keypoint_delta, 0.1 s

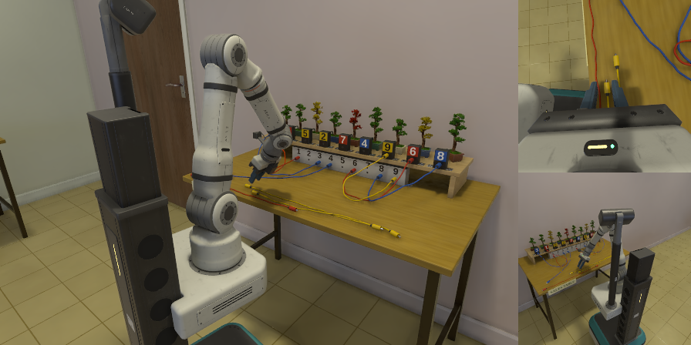R -35 498 1230, -42 82 39, 68 0 73, 26. Base. Camera 568, -1 36 93, 100 4 0

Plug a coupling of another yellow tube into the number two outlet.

R501507500504499504496499496 B500500500
